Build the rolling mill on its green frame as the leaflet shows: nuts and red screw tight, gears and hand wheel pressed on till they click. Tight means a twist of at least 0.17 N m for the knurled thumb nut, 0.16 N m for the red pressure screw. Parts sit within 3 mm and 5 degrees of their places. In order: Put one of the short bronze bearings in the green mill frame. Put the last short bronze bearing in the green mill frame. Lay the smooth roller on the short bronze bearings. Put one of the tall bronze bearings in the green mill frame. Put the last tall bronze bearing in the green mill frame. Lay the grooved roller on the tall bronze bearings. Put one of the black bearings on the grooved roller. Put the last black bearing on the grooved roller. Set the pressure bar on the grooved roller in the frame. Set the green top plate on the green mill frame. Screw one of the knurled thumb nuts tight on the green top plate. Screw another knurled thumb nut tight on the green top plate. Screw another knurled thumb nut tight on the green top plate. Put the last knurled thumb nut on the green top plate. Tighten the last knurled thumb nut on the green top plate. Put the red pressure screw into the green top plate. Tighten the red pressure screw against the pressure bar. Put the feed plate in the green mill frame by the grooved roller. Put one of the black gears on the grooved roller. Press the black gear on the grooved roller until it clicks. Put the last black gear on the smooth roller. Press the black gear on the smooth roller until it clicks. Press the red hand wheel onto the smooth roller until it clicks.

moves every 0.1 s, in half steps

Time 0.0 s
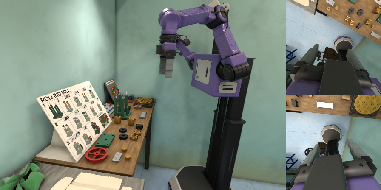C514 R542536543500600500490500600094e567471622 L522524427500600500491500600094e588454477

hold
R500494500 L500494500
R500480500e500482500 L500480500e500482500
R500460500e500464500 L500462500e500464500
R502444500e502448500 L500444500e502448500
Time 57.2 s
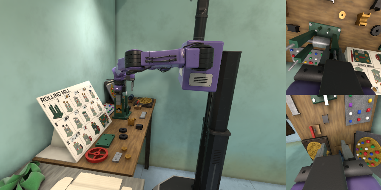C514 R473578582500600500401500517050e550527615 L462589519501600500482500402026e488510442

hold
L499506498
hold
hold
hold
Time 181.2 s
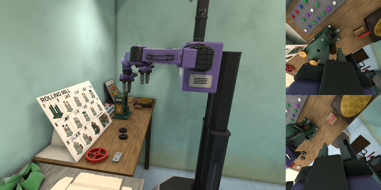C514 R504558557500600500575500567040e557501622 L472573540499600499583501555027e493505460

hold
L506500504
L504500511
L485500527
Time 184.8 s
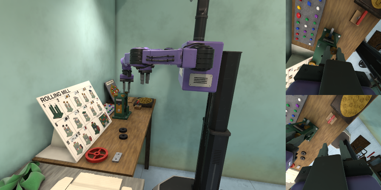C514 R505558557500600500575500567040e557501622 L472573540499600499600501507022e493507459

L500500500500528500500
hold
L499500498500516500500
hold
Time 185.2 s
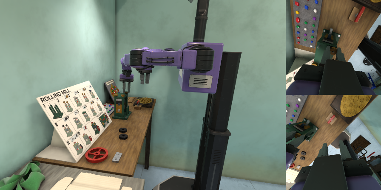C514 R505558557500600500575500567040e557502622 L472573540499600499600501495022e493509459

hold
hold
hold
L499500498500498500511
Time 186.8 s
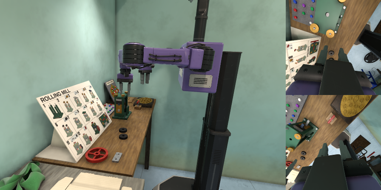C514 R504558557500600499575501567040e557501622 L472568503499600501600501498037e488504423

L513534366499500498503e529516374
L515544371e538522379
L517550381e541526393
L516546401
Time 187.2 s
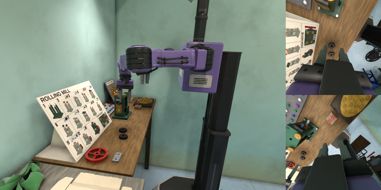C514 R504558557500600500575501567040e557501622 L474575483500600501600500498040e493507404

L513538426
L510524455
hold
hold
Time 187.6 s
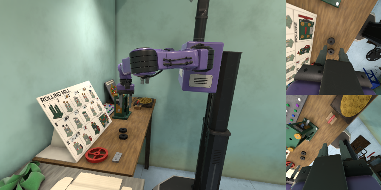C514 R505558557500600500575500567040e557501622 L476578476500600501600500498040e497509396

L501502497
hold
hold
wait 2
Re499482496
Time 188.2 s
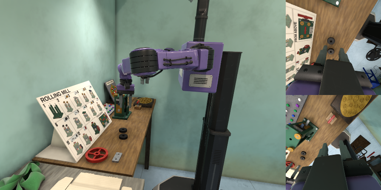C514 R504558557500600500575500567040e557501622 L476579476500600501600500498040e497509395

Re501466497
Re502446495
Re503436492
Re501430487
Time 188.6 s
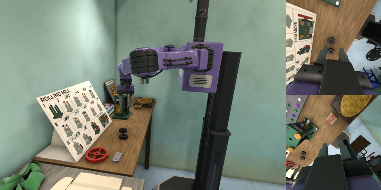C514 R504558557500600500574501567040e557494622 L476579476500600501600500498040e497509395

Re502426484
Re502422478
Re502416473
Re501410465
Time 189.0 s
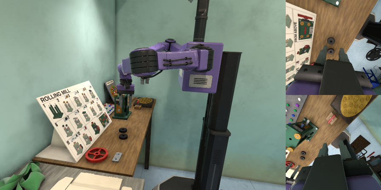C514 R505559556500600499574501567040e557483619 L476579476500600500600500498040e497509395

Re503406458
Re501402448
Re501400437
Re502398428
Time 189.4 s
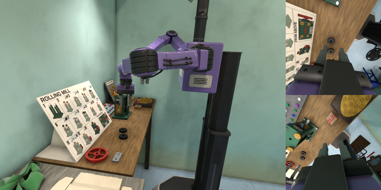C514 R505559556500600499574500567040e557468611 L476579476500600500600500498040e497509395

Re500400418
R499498503e500418425
Re501446448
hold
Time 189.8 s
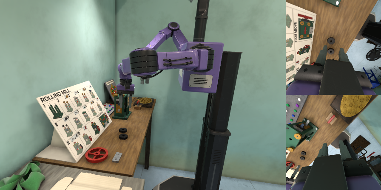C514 R504558556500600500574500567040e557454600 L476579476500600501600500498040e497509395

hold
hold
hold
hold
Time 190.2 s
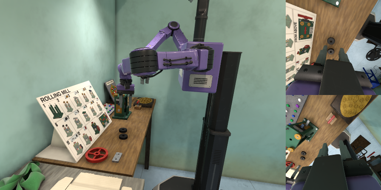C514 R504558557500600499575501567040e557453599 L476579476500600500600500498040e497509395

R504516509503504501500
R507532523503508503500
R513550555508516503500
R518560583510522504500
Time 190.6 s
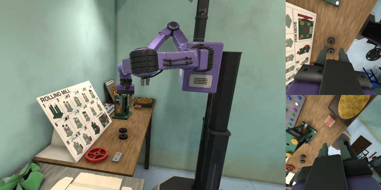C514 R505563561499600502578500563040e557454599 L476579476500600501600500498040e497509395

R524562609513526506500e514502509
R527560623514526507500e519502510
R530556630516526507500e518500508
R530554634516528507500e514504509
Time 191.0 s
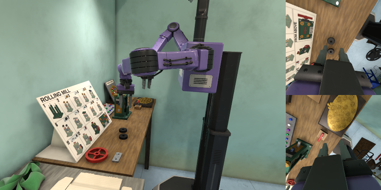C514 R509573580496600509586499551040e559454601 L476578476500600501600500498040e497509395

R530554634516528507500
R531554636517528506500
R531554636517528506500
R531554636517528506500
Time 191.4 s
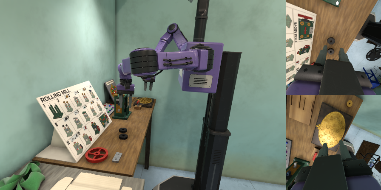C514 R514582601495598518593498537040e560456603 L476578476500600501600500498040e497509395

R531552636516528507500
R531552636515528505500
R531554636517528504500
R531554636517528504500
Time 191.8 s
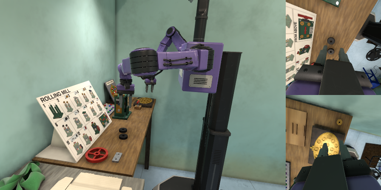C514 R518590622496596526597498523040e559461607 L476578476500600501600500498040e497509395

R529556633517526506500
R527558623516524507500
R521560591510518504500
R514556557
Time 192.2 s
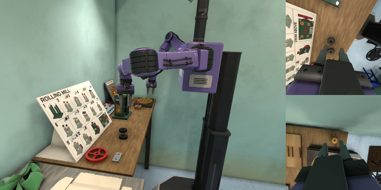C514 R522599639497594533599500511040e559470613 L476578476500600501600500498040e497509395

R507540527
R502522510503502501500
L499500498
hold
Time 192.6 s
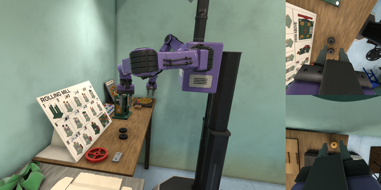C514 R523603641497594534600500509040e558475616 L476579476500600501600500498040e497509395

hold
hold
hold
R500510500
R500520500
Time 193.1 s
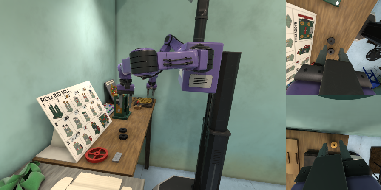C514 R523604641497594534600500509040e558475616 L476578476500600501600500498040e497509395

R502530499
R500536500
R501536502
R500534500
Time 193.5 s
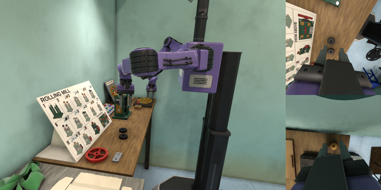C514 R523609641497594534600500509040e557480618 L476578476500600501600500498040e497509395

hold
R500512500
hold
hold
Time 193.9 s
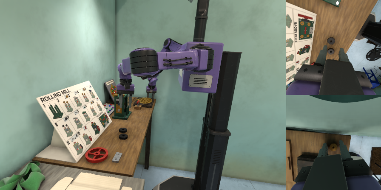C514 R523612642497594534600500509040e557483619 L476578476500600501600500498040e497509395

hold
R500500500500500500471
hold
hold
hold
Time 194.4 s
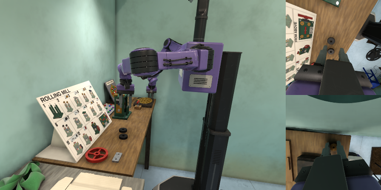C514 R523612642497594534600500509024e557483619 L476578476500600501600500498040e497509395

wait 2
R499480498
R496462495
R483444472500498500500e501452480
R465436445500496500500e491448473
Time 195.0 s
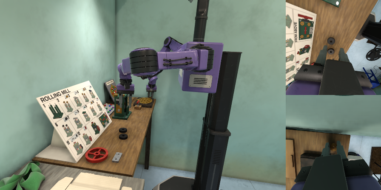C514 R522607641496594534600500510024e557479617 L476578476500600500600500498040e497509395

R447436416502494499500e478450468
R433442397502492499500
R427446387500492500500
R426450383499492498500
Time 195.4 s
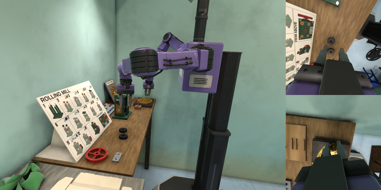C514 R513598626495594535599500513024e553471612 L476578476500600500600500498040e497509395

R426450383499492498500
R425452381500490500500
R425452381498490501500
R425452381498490501500
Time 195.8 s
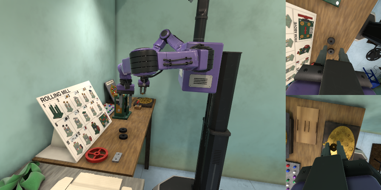C514 R501590608494594535598500518024e545467605 L476578476500600500600500498040e497509395

R423450382498492501500
R423450382500492500500
R425452381500492500500
R425452381498490501500
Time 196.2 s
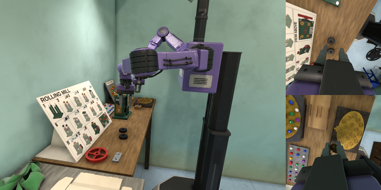C514 R489582590492594534598500522024e538464596 L476578476500600500600500498040e497509395

R425452381498490501500
R423450382498490501500
R425450381500490500500
R425450381500492500500
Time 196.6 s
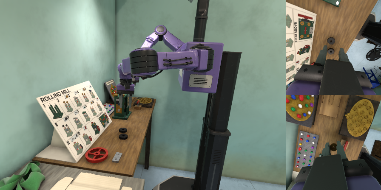C514 R477575572491594534596500527024e531463586 L476578476500600500600500498040e497509395

R425450381498492501500
R425452381498492501500
R427458387498490501500
R434468395e463514424
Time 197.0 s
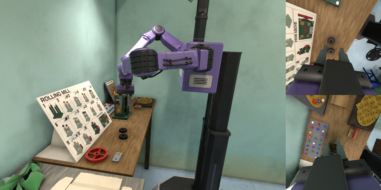C514 R465567554489594533595500531024e524464575 L476578476500600500600500498040e497509395

R453492424500494500500
R471512454
R487520479
R495514493498498501500
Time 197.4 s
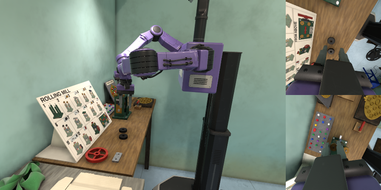C514 R459567544489594533594499533024e520467567 L476579475500600501600500498040e497509395

hold
hold
hold
hold
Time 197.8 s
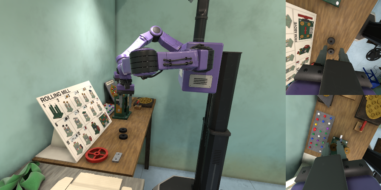C514 R459568543488594532594500534024e520468568 L476578476500600501600500498040e497509395

hold
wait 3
R502500499
R502502499
R502504499
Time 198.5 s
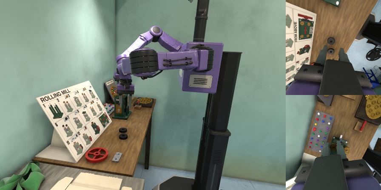C514 R459568543488594532594500534024e520468568 L476579476500600501600500498040e497509395

R500506500
R500506500
R500506500
R500508500
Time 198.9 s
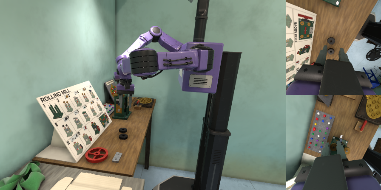C514 R459569543488594532594500534024e519468568 L476578476500600501600500498040e497509395

R500512500
R500514500
R500514500
R500512500
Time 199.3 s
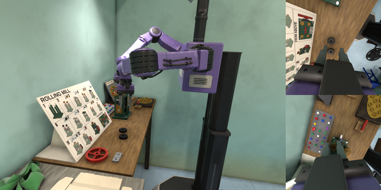C514 R459571543488594532594500534024e519469567 L476579476500600501600500498040e497509395

R501510502
hold
hold
hold
R501504502500500500510
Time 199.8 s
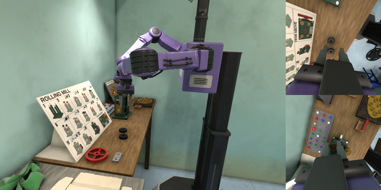C514 R459572543488594532594500534024e518470567 L476578475500600501600500498040e497509395

hold
hold
hold
R499498498495500498500
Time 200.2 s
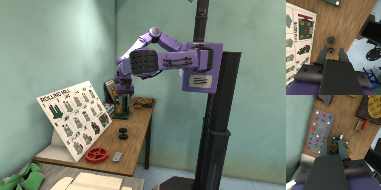C514 R459572543488594532594500534034e518470567 L476579476500600501600500498040e497509395

R500498496484500493500
R502500495472500490500
R504504494462500485500
R504506494457500485500
